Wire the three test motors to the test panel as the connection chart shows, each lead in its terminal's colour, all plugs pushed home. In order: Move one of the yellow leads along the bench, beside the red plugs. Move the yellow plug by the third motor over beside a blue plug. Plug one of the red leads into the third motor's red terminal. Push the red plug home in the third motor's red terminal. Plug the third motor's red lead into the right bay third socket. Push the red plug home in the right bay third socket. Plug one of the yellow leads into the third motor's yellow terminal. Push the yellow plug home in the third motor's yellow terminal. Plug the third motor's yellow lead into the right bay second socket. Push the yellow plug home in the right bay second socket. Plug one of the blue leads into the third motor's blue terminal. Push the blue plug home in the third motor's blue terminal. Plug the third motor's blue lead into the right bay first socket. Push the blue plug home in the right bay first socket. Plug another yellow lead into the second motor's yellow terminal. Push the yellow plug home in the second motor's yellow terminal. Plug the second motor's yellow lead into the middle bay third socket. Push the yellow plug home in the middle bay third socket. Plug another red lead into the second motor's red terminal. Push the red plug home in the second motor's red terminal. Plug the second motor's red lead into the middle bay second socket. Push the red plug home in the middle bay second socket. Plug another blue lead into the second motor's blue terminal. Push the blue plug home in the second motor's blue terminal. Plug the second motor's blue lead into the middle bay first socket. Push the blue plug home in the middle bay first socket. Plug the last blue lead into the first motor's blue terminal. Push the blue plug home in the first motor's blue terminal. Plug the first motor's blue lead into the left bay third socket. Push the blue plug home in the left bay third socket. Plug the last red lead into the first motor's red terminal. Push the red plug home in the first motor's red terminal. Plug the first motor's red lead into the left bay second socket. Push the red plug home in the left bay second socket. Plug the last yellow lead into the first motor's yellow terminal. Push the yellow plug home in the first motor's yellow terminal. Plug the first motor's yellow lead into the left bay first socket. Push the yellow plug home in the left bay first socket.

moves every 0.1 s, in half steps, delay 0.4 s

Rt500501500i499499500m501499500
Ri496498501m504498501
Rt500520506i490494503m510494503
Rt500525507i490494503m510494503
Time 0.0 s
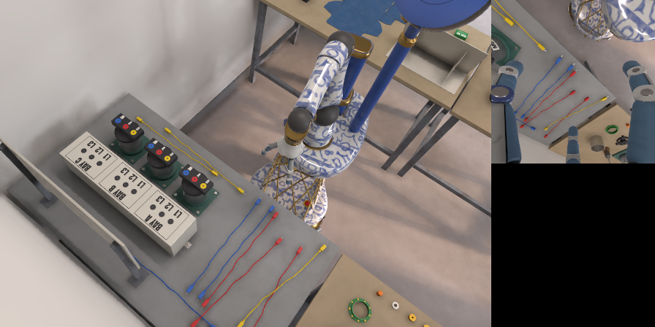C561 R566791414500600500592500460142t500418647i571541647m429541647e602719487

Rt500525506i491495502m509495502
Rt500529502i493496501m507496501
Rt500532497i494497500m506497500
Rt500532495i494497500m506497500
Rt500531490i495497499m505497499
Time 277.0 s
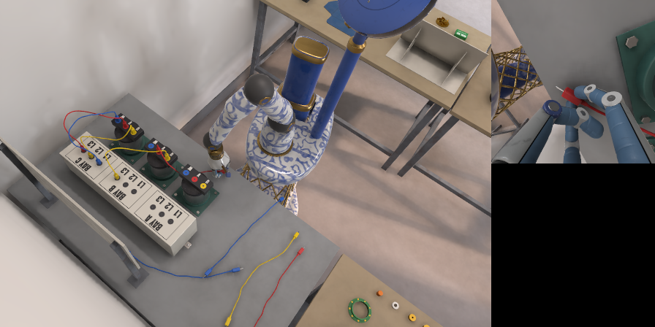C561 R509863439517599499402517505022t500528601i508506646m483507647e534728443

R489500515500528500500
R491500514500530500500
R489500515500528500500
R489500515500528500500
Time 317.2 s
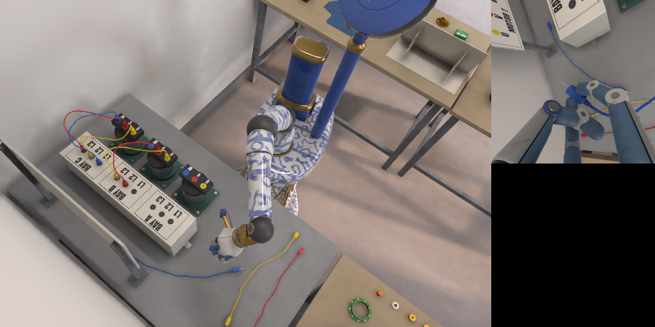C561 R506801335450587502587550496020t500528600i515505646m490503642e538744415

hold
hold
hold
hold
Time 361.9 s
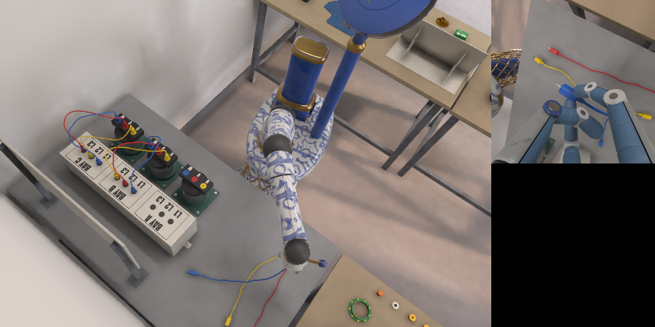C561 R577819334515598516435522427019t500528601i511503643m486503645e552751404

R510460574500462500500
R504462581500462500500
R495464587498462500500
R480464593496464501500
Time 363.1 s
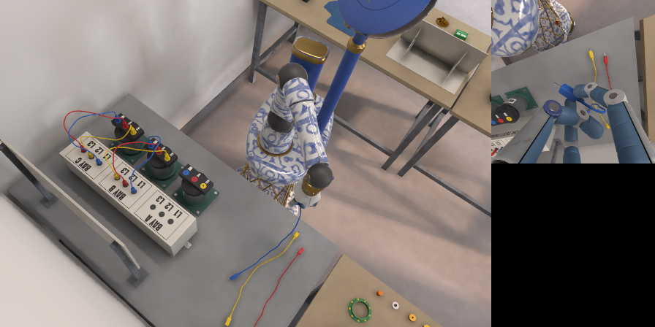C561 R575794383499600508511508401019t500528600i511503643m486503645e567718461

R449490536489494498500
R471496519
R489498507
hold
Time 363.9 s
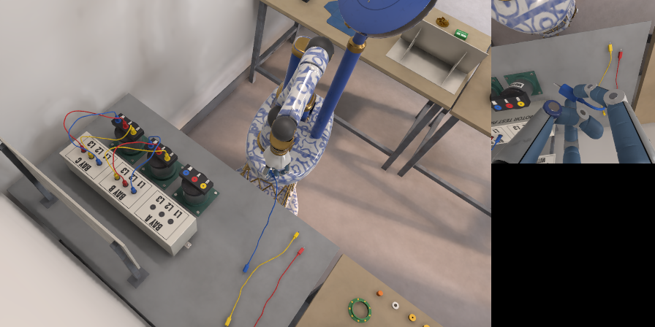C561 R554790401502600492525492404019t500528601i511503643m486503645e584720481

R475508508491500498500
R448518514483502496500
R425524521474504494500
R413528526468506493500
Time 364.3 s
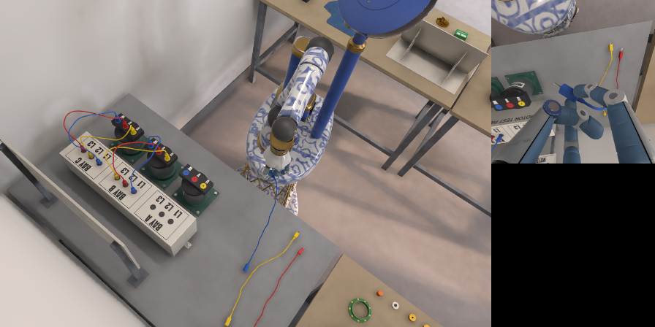C561 R554790401502600493525493403019t500528600i511503643m486503645e584720481

R407530535466508493500e505504511
R405530542466510493500e497500505
R405528544464512496500e485496499
R406524546464512496500
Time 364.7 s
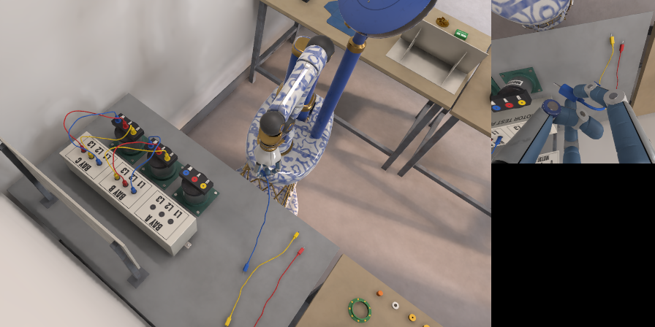C561 R543794404506598479523478405019t500528601i511503643m486503645e585721484

R405520542466510495500
R403518534467508497500
R406518527465506498500
R410520526464506496500
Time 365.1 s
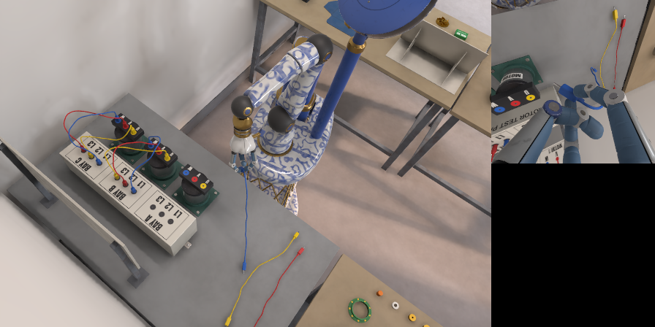C561 R525799410508590457515456412019t500528600i511503643m486503645e583721484

R414526527464506496500
R417534531463506498500
R423542532463506500500
R426544527465506500500
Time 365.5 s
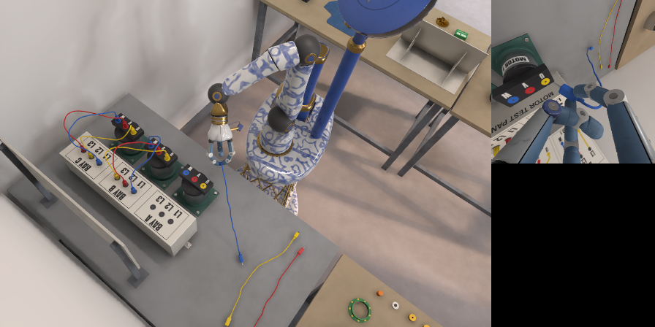C561 R505802417509575435509434425019t500528600i511503643m486503645e570718478

R434542509469504499500
R442536488475502497500
R455528473484502500500
R468518468490502500500
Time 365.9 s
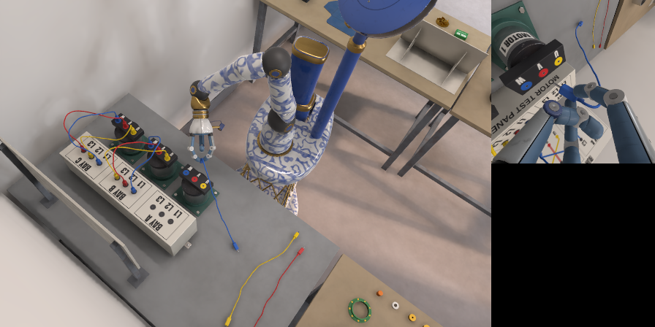C561 R488809423508556417505417445019t500528601i511503643m486504645e544721463

R485508479494502499500
R496502491
hold
hold
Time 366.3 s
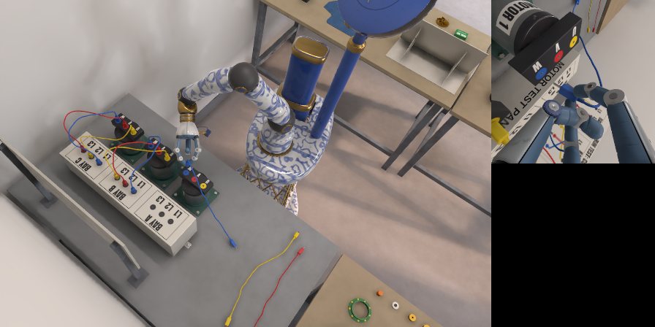C561 R474816421507539408503408461019t500528600i511503643m486504645e520733455

R503506503499500494500
R506514507497500488500
R504516507499500486500
R504516507499500488500
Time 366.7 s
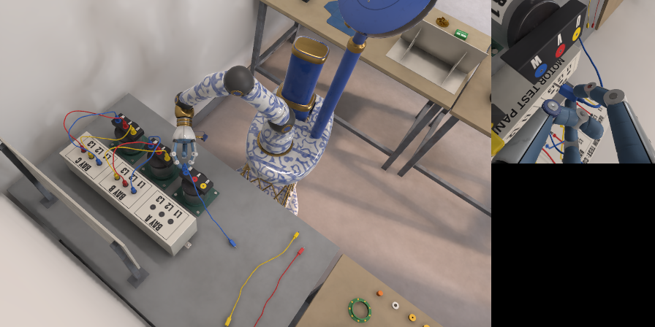C561 R473817419506537407502407463019t500528601i511503643m486504645e519733455

R503516505
R502516502
R500516500
R500516500
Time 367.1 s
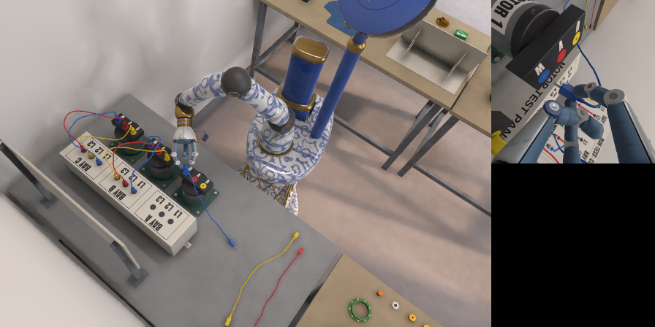C561 R474819420508536407496407464019t500528600i511503643m486504645e516735455

R500518500
R500516500
hold
R500502498
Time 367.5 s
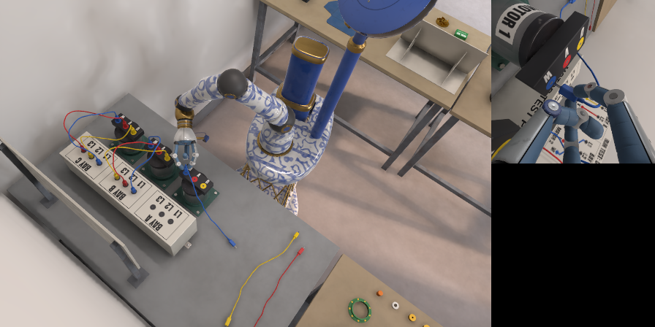C561 R474823420509535407494407464019t500528600i511503643m486504645e513737454

hold
hold
Ri503502499m495503500
Ri507504499m493504499
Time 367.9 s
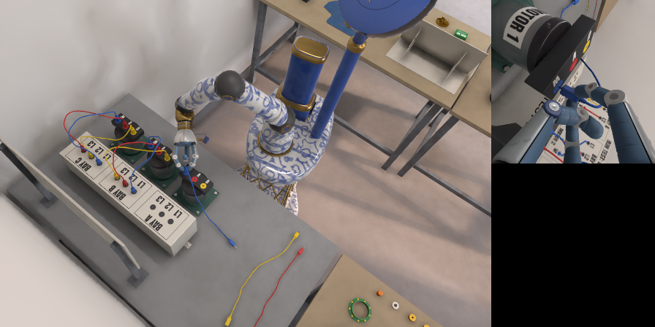C561 R474825421509535407494407464020t500528601i511505644m486506646e511739454

Rm493504499
Rt500500501i507504499m492505499
Ri507505502m497503501
Rt500501502i504503503m500502502
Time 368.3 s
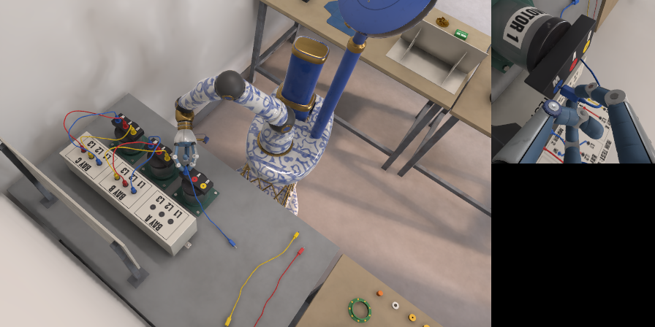C561 R474825421509535407494407464022t500528600i512505643m484506645e511739454

Ri501502503m503500502
Ri499501502m503500501
hold
Ri499500501
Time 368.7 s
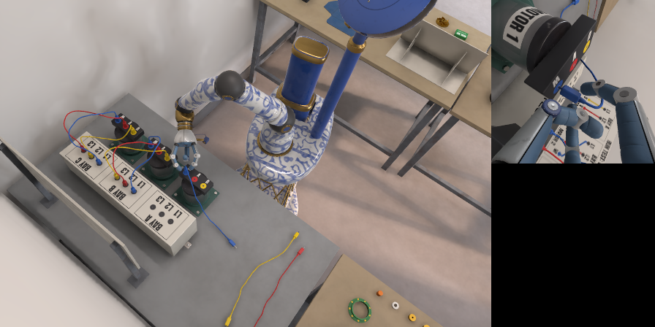C561 R474825420509535407494407464035t500528602i521511644m477511645e511739454

hold
hold
R500496500507498503500
R500494500513498503500
R500492498517500504500
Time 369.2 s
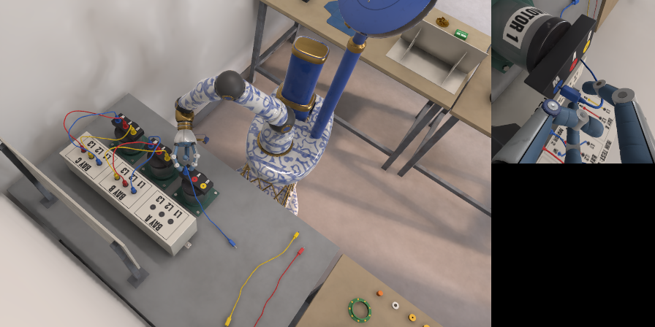C561 R474825420509535407494407464034t500529603i520512646m480511646e512739454

R498494498518500506500
R498492500518498506500
R498492500520498506500
R498492500520500506500
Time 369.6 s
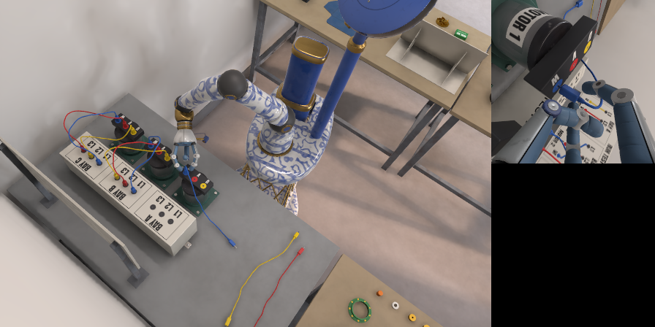C561 R474825420510541409495409458034t500529603i520512647m480511646e514737454

R500492498518500506500
R500492498518500506500
R498492498520500506500
R500494498517500504500
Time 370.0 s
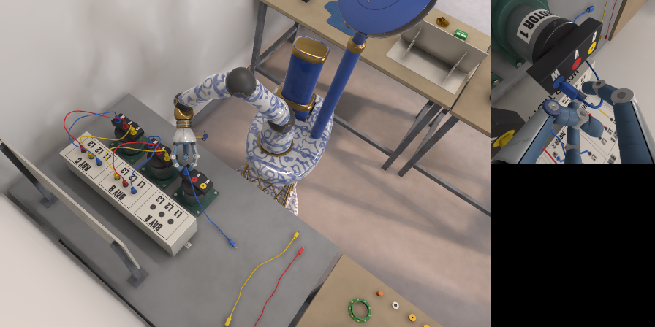C561 R474824421508553416500416447033t500529603i520512647m480511646e520733453

R500494498513500503500
R500496500509500502500
hold
hold
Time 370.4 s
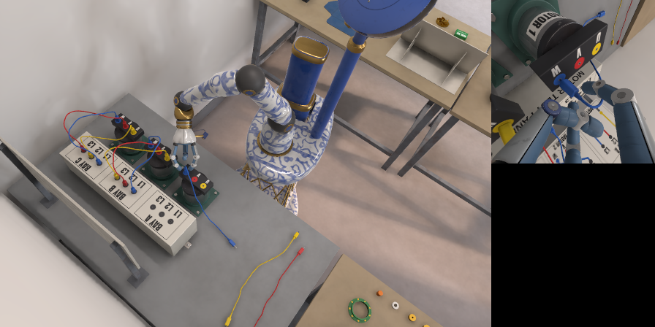C561 R473822420506564424503423436034t500529603i520512647m480511646e528729452

hold
Ri491495500m509494499
Ri485491493m515491493
Ri485491492m515491492
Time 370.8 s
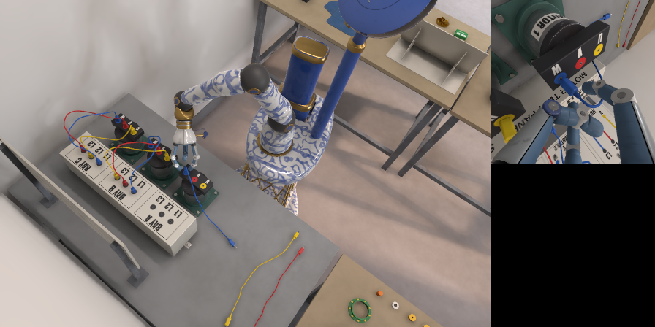C561 R473822420505568427504427432034t500529603i520512647m480511646e531727452

Ri486492491m514492491
Ri486493490m514493490
Rm515495490
hold
Rm515497491
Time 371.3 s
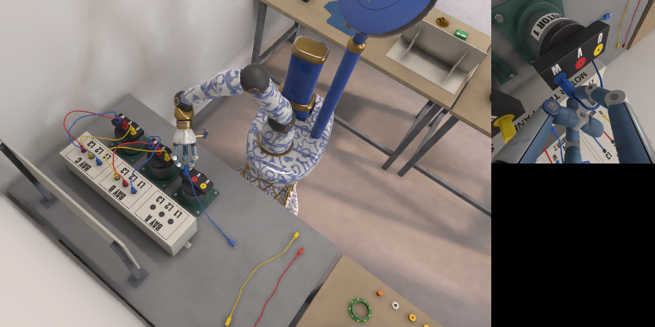C561 R473822420505568427504427432017t500529603i510504643m491503642e531727452

Rt500499498
Rt500499497i485495491
hold
hold
R499508496
